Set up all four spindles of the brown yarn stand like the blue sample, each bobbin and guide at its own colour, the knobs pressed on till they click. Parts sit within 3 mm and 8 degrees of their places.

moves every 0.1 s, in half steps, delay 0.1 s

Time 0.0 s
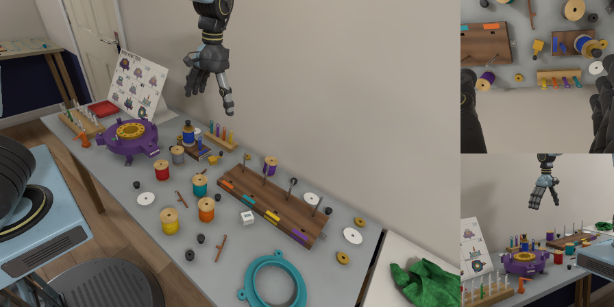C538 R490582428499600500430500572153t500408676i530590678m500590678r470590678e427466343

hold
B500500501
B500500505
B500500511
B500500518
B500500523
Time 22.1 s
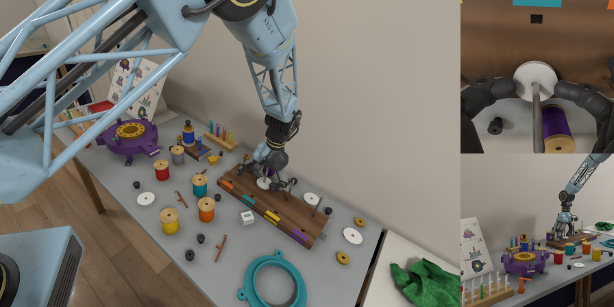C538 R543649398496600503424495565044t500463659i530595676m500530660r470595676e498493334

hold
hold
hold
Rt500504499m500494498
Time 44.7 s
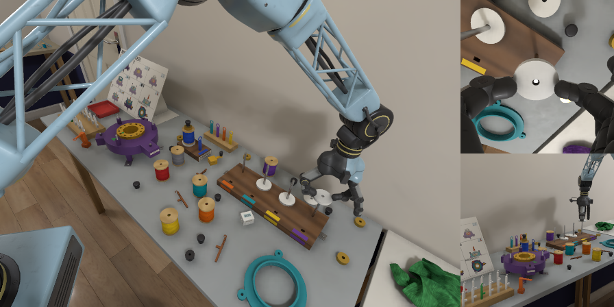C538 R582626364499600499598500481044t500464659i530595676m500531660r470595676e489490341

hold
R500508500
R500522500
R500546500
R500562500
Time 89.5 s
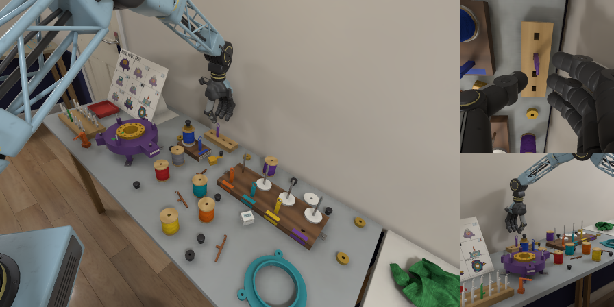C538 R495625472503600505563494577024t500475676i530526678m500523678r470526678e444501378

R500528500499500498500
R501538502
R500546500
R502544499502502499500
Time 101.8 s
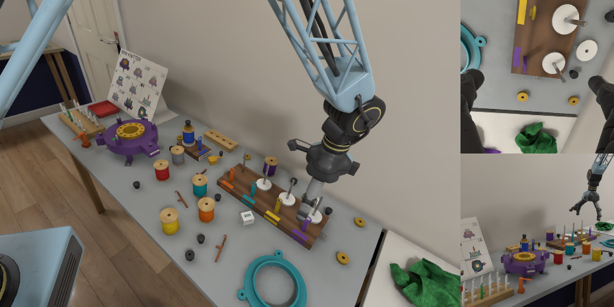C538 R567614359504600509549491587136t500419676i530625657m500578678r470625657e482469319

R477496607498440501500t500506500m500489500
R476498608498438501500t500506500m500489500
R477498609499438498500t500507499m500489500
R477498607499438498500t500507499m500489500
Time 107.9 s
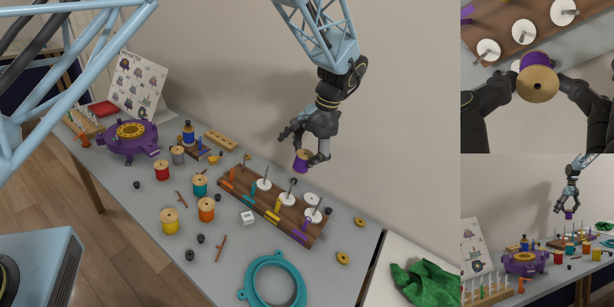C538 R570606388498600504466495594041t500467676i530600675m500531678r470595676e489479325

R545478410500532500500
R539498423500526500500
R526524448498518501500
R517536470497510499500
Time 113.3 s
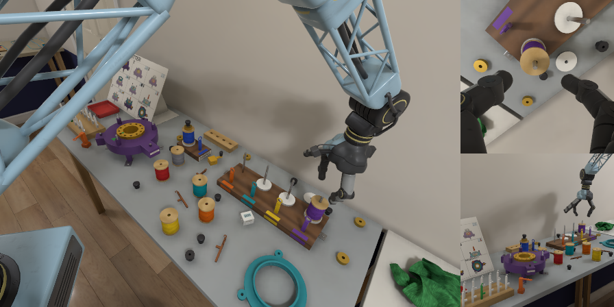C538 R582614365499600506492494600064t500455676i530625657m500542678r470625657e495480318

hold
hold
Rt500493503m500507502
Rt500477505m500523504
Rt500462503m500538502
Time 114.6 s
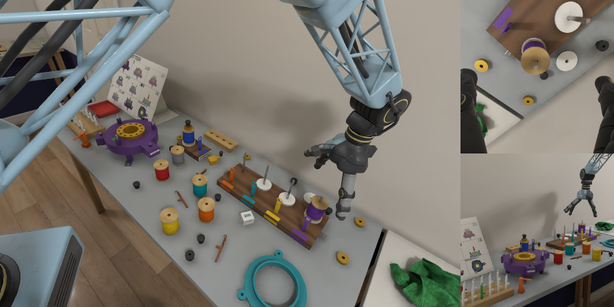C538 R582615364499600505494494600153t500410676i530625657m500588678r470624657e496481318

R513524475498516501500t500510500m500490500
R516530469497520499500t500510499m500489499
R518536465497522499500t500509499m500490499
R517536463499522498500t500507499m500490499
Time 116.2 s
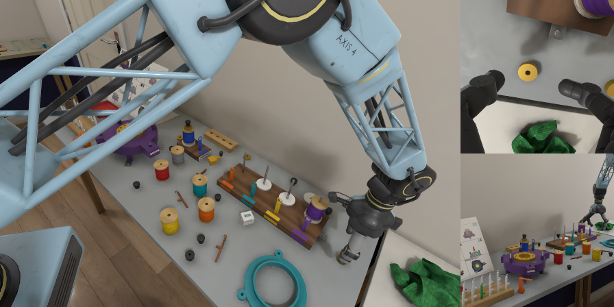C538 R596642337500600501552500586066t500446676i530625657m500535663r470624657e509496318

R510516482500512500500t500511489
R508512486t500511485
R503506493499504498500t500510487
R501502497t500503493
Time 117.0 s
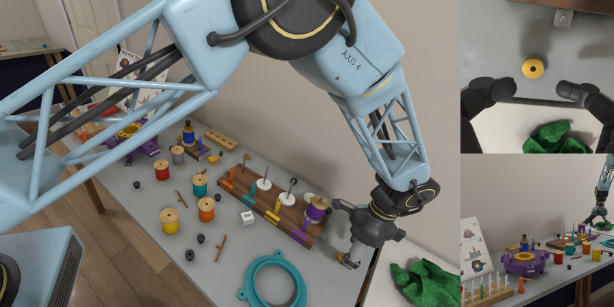C538 R598645333500600501559500581046t500464657i530625657m500533661r470624657e511499318

R497504499t500499501m500499499
R496510498t500500501m500498499
R495522496500498500500t500502499m500502501
R495532496
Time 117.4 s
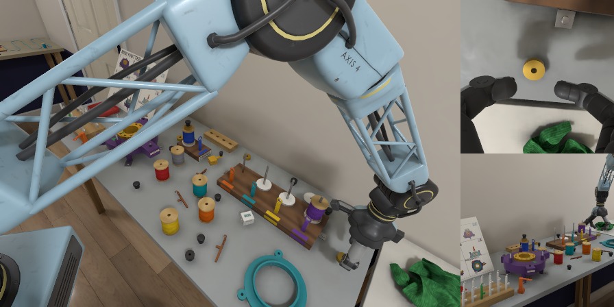C538 R597647333500600501559500581044t500464659i530625657m500531659r470624657e511500318

R495540496
R499538498m500501500
R499532498
R500524500
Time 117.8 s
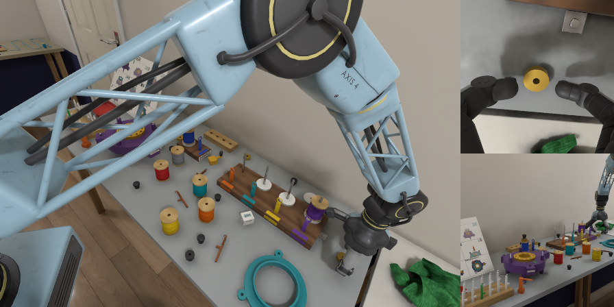C538 R597654333500600501558500582044t500465658i530625657m500532660r470624657e514503318

R500518500
R500512500
hold
hold
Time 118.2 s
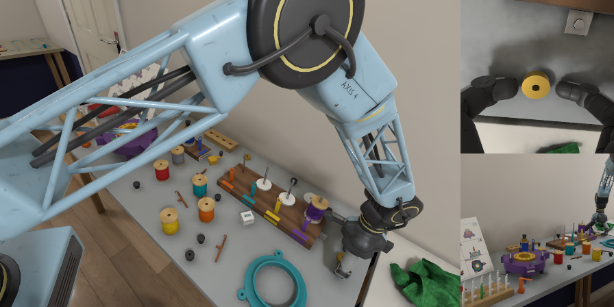C538 R597658333500600501558500581044t500465658i530625657m500532660r470624657e515506318

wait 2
R500500500t500503500m500498500
R500502500t500506500m500495500
R500502500499502498500t500506500
Rt500505500m500495500
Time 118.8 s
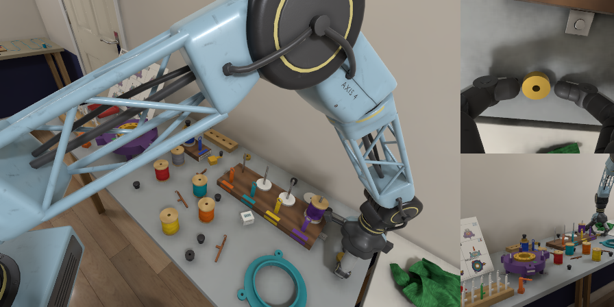C538 R597658333500600501558500581038t500468658i530625657m500530660r470624657e515506318

R498500501m500495500
Rt500503500m500495500
Rm500495500
Rt500499499m500499499
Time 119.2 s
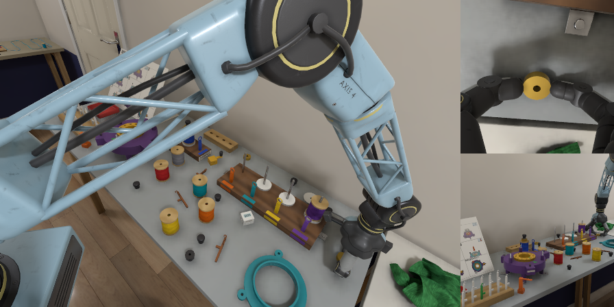C538 R597658333501600500559500581030t500472658i530625657m500525660r470624657e515506319

Rt500500499i500498501m500497498r500498501
Rt500502498i500494505m500494497r500494505
Ri500493506r500493506
Rt500504499i500492506m500494498r500492506
R500498500i500492506r500492506
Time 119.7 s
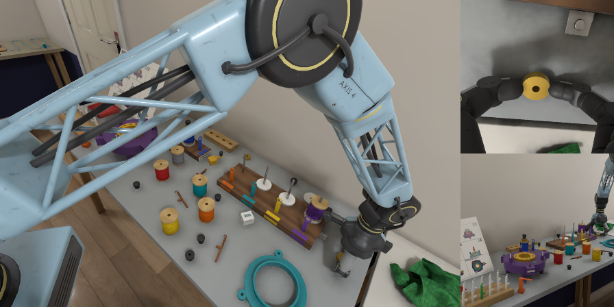C538 R597658333501600500559500581029t500471657i530620661m500523659r470620661e515506319

R500488500t500504499i500492506r500492506
R499474498t500504499i500492505m500494498r500492505
R500448500498498501500i500492505r500492505
R498426504i500492505r500492505
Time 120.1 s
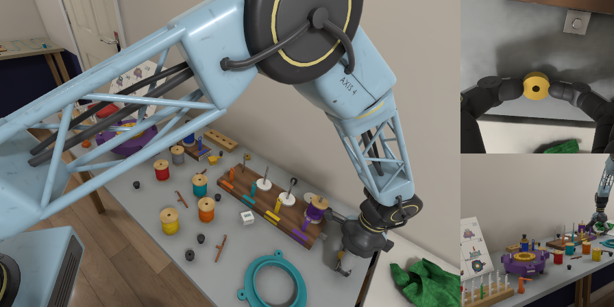C538 R597655333501600500559499581028t500472658i530610668m500523660r470610668e513503318

R494402513500494500500i500492505r500492505
R485392526501486502500i500492505r500492505
R476396548499474503500i500492504r500493503
R467412568498464501500
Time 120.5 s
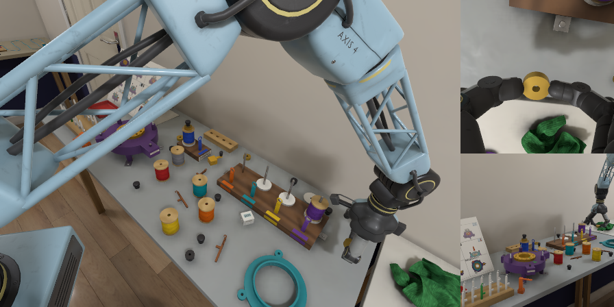C538 R596638335501600501555499584028t500472658i530602673m500523660r470602673e507493317

R460436587498454501500
R457454593501450502500i500497501r500497501
R461470591501452502500
R465480579501458502500
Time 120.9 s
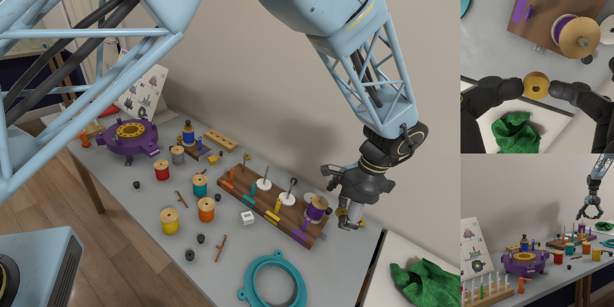C538 R588624351500600500527500596028t500472658i530596676m500523660r470597675e499485320

R471492563500468500500
R478502544500476500500
R487510525501486502500
R495512510
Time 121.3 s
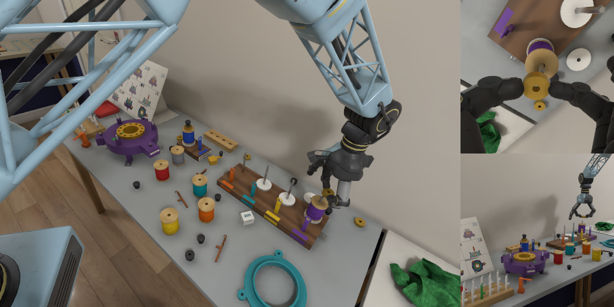C538 R582621364500600500503500600028t500472658i530595676m500523660r470595676e497484323

R500510500
hold
hold
hold
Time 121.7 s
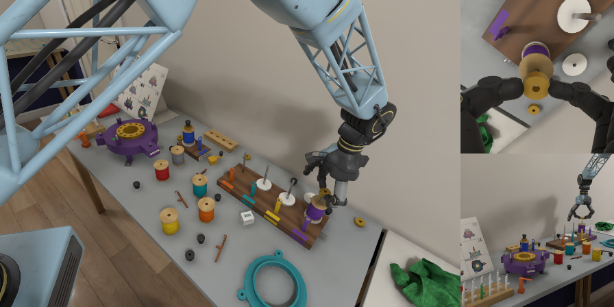C538 R582623366499600501501499600028t500472658i530595676m500523660r470595676e498486324

R500500500499500498500
R499504498496500498500
R497508499496500498500
R497510499
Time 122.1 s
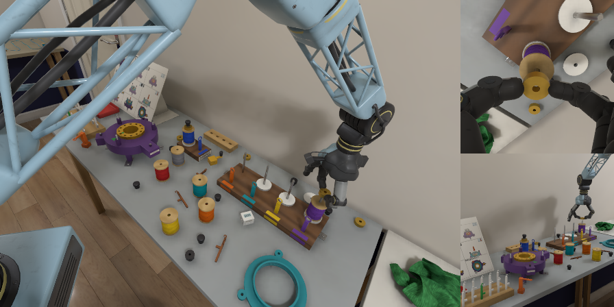C538 R582624365500600499501501600028t500472658i530595676m500523660r470595676e497486324

R500510500
R500510500
R500512500
R499512498
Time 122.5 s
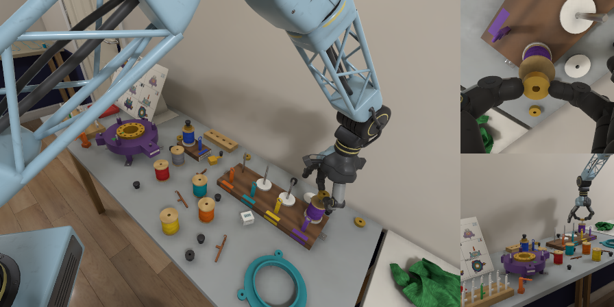C538 R582626366500600499501501600028t500472658i530595676m500523660r470595676e497487325

R499510498
R500510500
R500510500
R500512500
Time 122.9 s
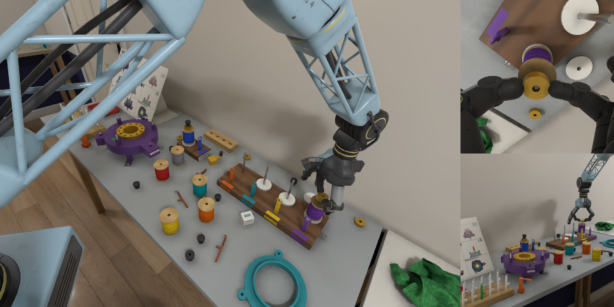C538 R582629365500600499501501600028t500472658i530595676m500523660r470595676e499488326

R500510500
R500510500
R500510500
R499512498
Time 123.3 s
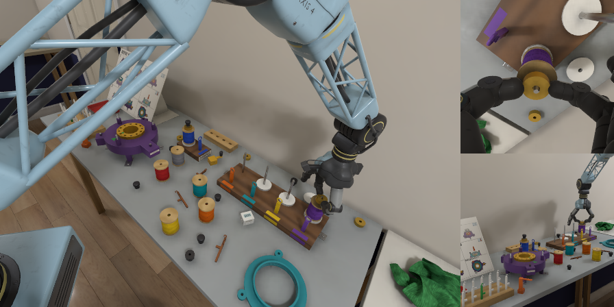C538 R582632365500600499501501600028t500472658i530595676m500523660r470595676e499490326

R499508498
hold
R500500500
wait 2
Rt500502499m500497499
R500498500t500500499m500499500
Rt500499500m500501500
Rt500499500
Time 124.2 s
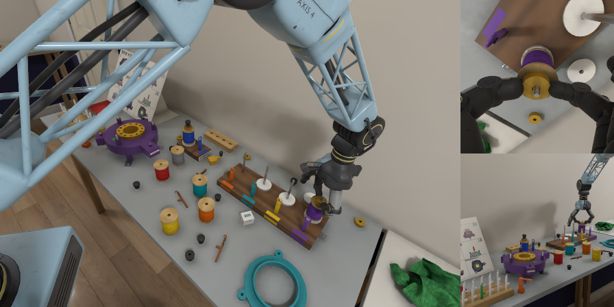C538 R582632365500600499501501600029t500471658i530595676m500524660r470595676e500490326

Rt500499500m500501500
R498496501t500498500m500501500
R498490501t500494500i500502499m500506499r500502499
R500482500t500493500i500515492m500508500r500514493
R499466498t500496500i500517491r500520489
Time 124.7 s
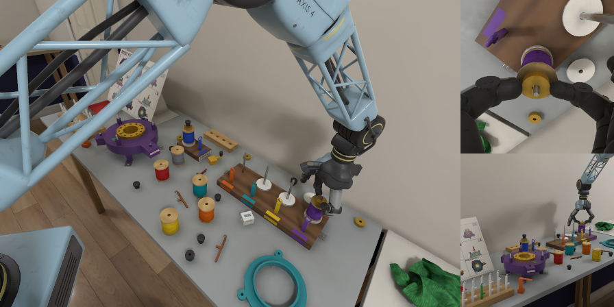C538 R581631365500600499501501600036t500468657i530596676m500527660r470596675e499489326

R499452498i500517490m500503500
R497442499i500515489m500501500r500516489
R500442500i500513490r500512491
R500452500i500510492
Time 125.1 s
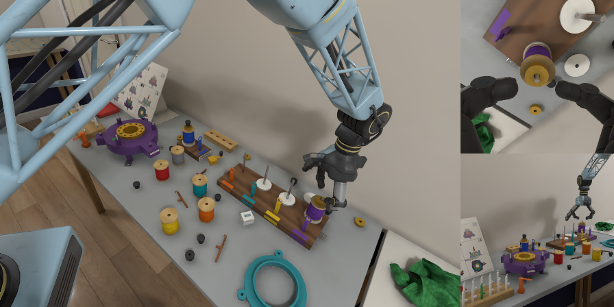C538 R581623365500600499501501600044t500465657i530614665m500532660r470615665e496485324

R500462500r500504496
R498474501
R500484500r500502498
Ri500501499r500505496
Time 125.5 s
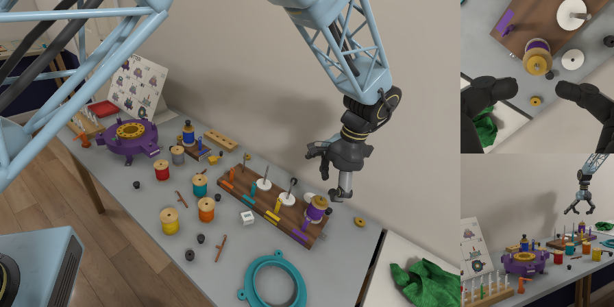C538 R581615365500600499501501600044t500465657i530624658m500532660r470622660e494481323

Rr500505496
Rr500503497
hold
Rt500500501m500501501
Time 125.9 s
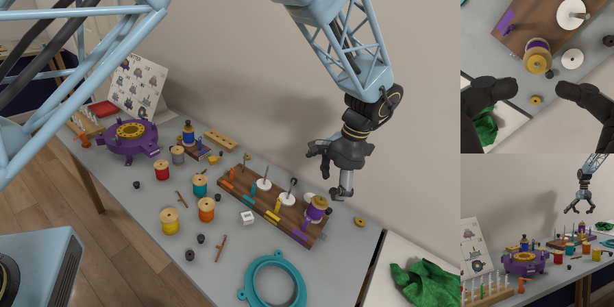C538 R581614365500600499501501600044t500465657i530625657m500532660r470624658e493481323

Rt500494508m500507507r500503498
Rt500479517m500525517
Rt500458519m500545518r500502498
Rt500451512m500549511
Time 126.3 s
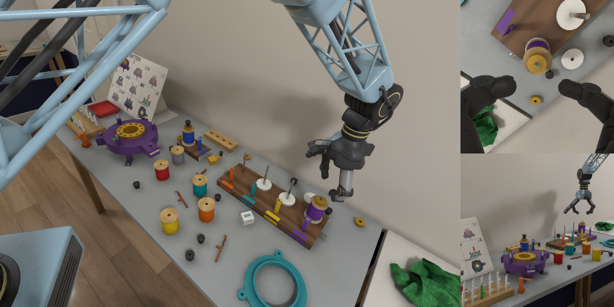C538 R581614365500600499501501600071t500454669i530625657m500548672r470624657e493481323

Rt500465504m500533502
Rt500478497m500516498
hold
hold
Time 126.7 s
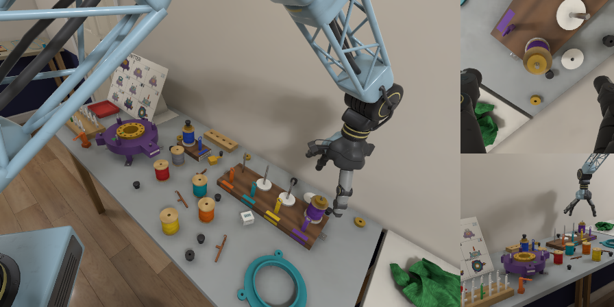C538 R581614365500600499501501600153t500412677i530625657m500589679r470625657e493481323

R501502502500496500500t500500499m500498500
R507506503500492500500t500504500m500494500
R513512506502486499500t500508500m500491500
R520518509503478501500t500510500m500490500
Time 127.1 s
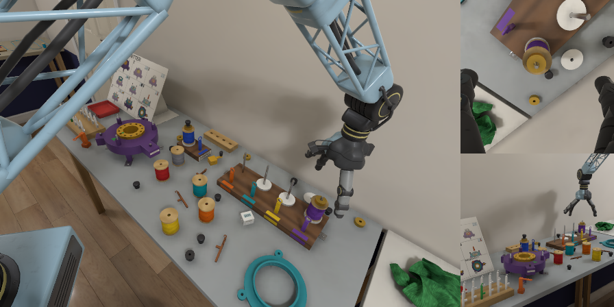C538 R582615366500600499497501600151t500411676i530625657m500586678r470625657e495482323

R525524513503470501500t500511500m500490500
R528530515503466501500t500509500m500490500
R531530516503464501500t500507500m500490500
R531530516503464501500t500506500m500489500
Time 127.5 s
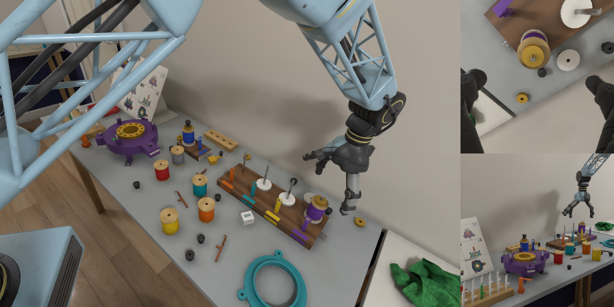C538 R587619368500600501479499598129t500422676i530625657m500575679r470625657e500487322

R531530516503464501500t500506500m500489500
R530530517506464501500t500507500m500489500
R530530517506464501500t500508500m500489500
R530532514504464502500t500508500m500489500
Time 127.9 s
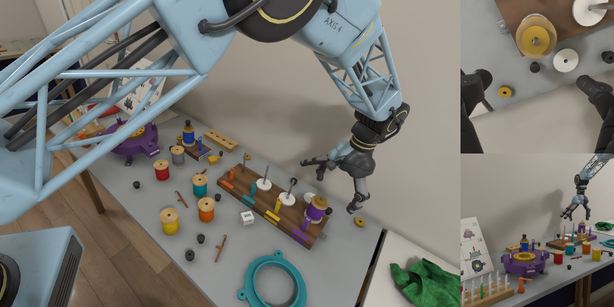C538 R593625372498600503455497589110t500429676i530625657m500562678r470625657e507496321

R526534515503468501500t500508500m500489500
R524534511503474501500t500509500m500489500
R517532508503480501500t500509500m500488500
R511530507500486500500t500509500m500488500
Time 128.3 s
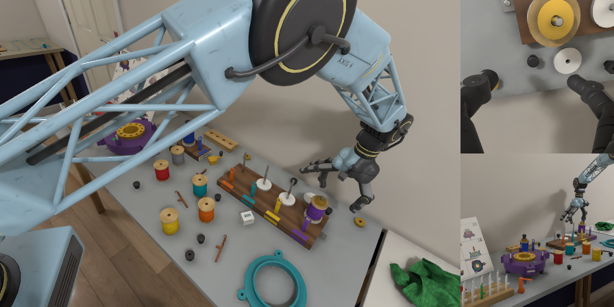C538 R598632374496600504436494576088t500438676i530625657m500549678r470625657e514505320

R505526504500492500500t500509500m500488500
R502520503t500509499m500488499
R502512499t500509499m500488499
R500508500t500510500m500494500
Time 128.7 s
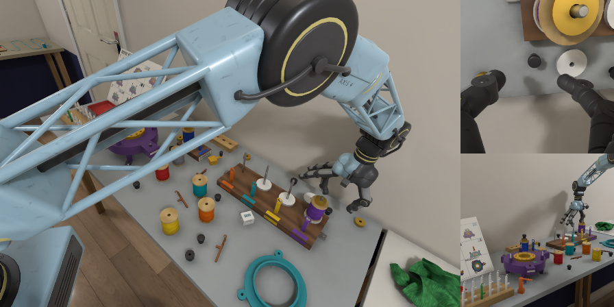C538 R600638375495600504430494572065t500447676i530625657m500535678r470625657e517511320

Rt500511500m500495500
Rt500512500m500497500
R500500500t500512500
Rt500512500
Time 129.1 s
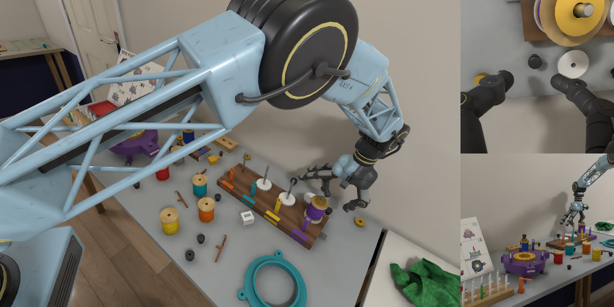C538 R600639375495600504431494572044t500460676i530625657m500527678r470625657e517511321

Rt500504499i500499501m500493498r500499501
Rt500501500i500501500m500500501r500499500
R499502498t500502500m500501501r500500499
R498508497t500504499i500499500m500497499r500501500
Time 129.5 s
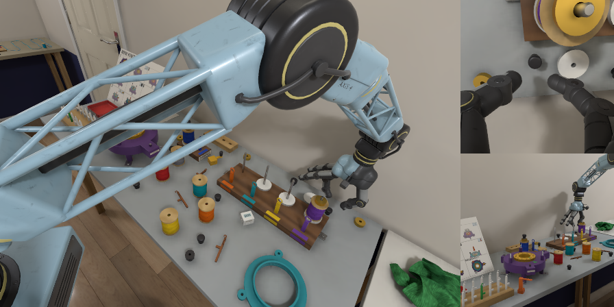C538 R600639375495600504431494572034t500467676i530626656m500524678r470623658e517512321

R495520496t500516495i500496504m500478491r500497503
R495530496500498500500t500501500i500501499m500501500r500501500
R495538496t500500501i500504496
R499538498i500503497
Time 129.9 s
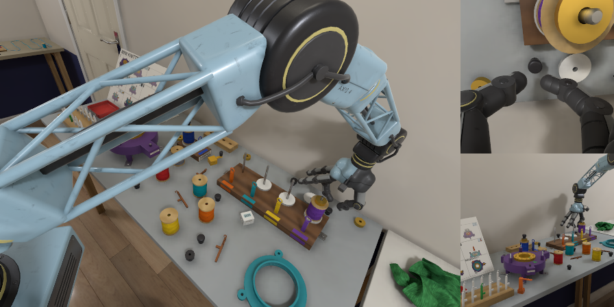C538 R599643375495600504430494571014t500476673i530622660m500513674r470623658e518513321

R500534500
R500528500
R500520500
R500512500
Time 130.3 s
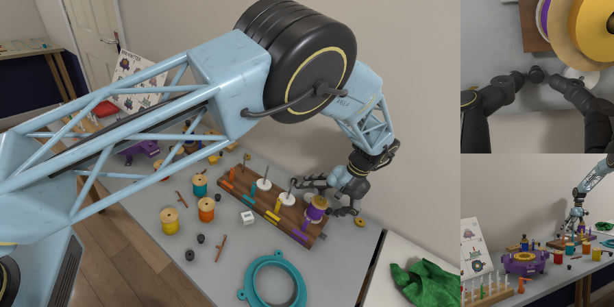C538 R599650374495600504430493571031t500472676i530624657m500525678r470625657e519517321

hold
hold
hold
R499500498t500502500m500498500
R499502498502502499500t500505500m500495500
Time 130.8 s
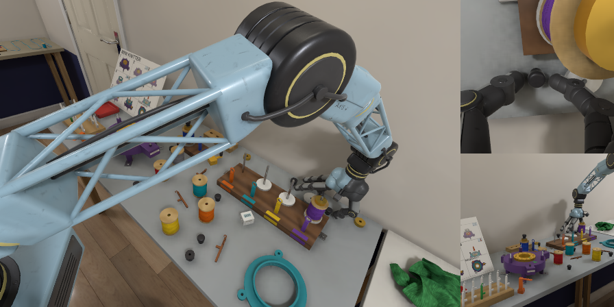C538 R599652374495600504430494571031t500471676i530624657m500525678r470625657e520518321

hold
Rt500504500m500495500
Rt500504500m500495500
Rt500504500m500495500
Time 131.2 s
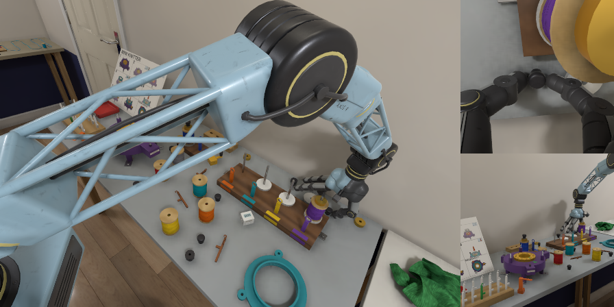C538 R599652374495600505431493572022t500476676i530624657m500521678r470625657e520517321

Rt500501500m500498500
Rt500503499i500497502m500494498r500498502
Rt500506497i500493506m500489495r500494505
Rt500508497i500493506m500488495r500491508
Rt500509497i500492506m500487495r500492507
Ri500492506m500488496r500492506
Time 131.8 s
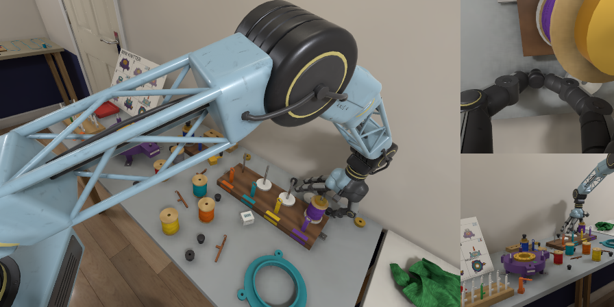C538 R599652374495600505431493572018t500477675i530618662m500518678r470619662e520517321

R500498500i500492506r500492506
R500488500i500492505r500493505
R500474500i500492505
R498448501i500492505
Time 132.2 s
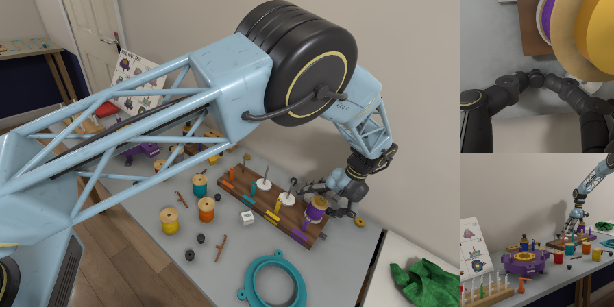C538 R599651374495600505431493572017t500478675i530610668m500518678r470608670e520517321

R497426499i500492505
R492404495501498502500i500492504
R485392491
R470392483498496501500
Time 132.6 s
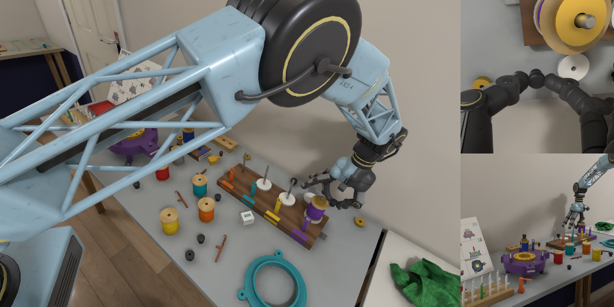C538 R599638374495600505430493571017t500478675i530600674m500518678r470606671e516509319

R453402478498494501500i500497501
R442428472498490501500
R439452467499490503500
R445478473499492503500
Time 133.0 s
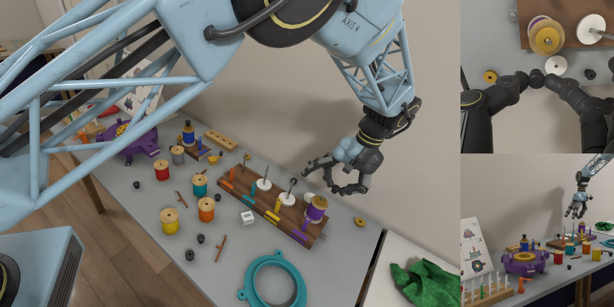C538 R591618370495600505427493568017t500478675i530596676m500518678r470606671e508492314

R458494479499494503500
R475506487
R490514495
hold
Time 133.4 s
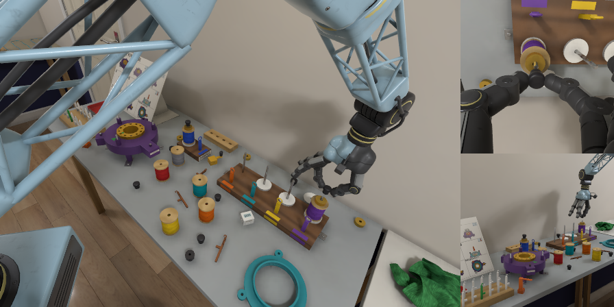C538 R582616365494600504424493565017t500478675i530595676m500518678r470606671e503484310

hold
hold
hold
R500502500
R499504498501500497500
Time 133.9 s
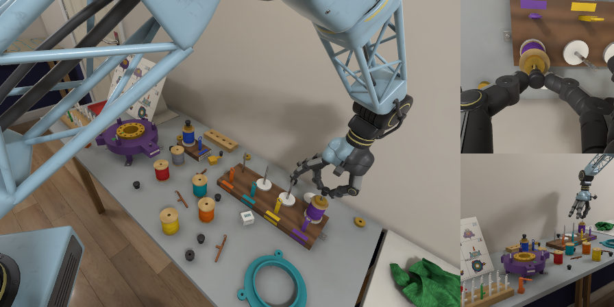C538 R582617365493600504424492565017t500478675i530595676m500518678r470606671e503485310

R499508498
R497508499501500497500
R500510500
R500510500
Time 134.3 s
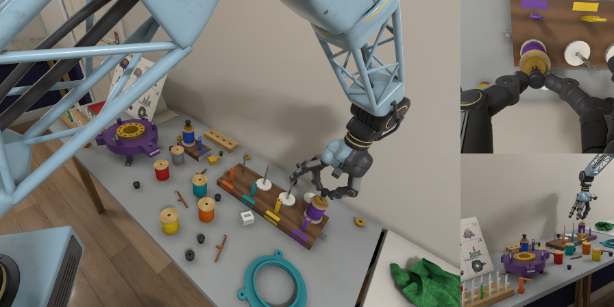C538 R581619365495600504424493565017t500478675i530595676m500518678r470606671e503485310

R500512500
R500512500
R500512500
hold
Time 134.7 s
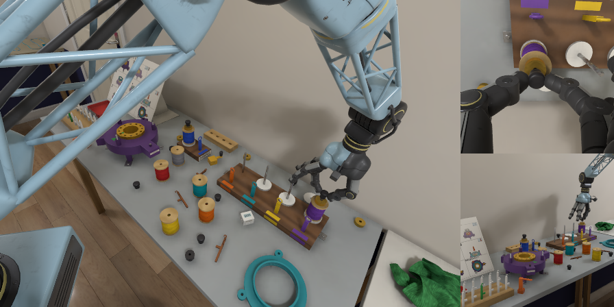C538 R581621365495600504424493565017t500478675i530595676m500518678r470606671e504485311

hold
hold
hold
hold
R500506500t500516494i500504498m500475489r500504497
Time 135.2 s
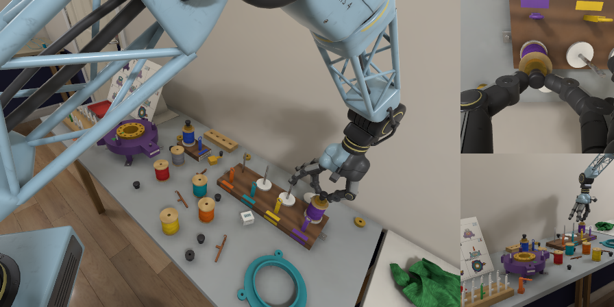C538 R581622365495600504424493565017t500478675i530595676m500518678r470606671e504486311

R500512500t500528487i500506498m500459477r500505496
R499518498t500535481i500503499m500450466r500504497
R497524499i500499501m500450467r500503498
R497528499500500500500r500503498
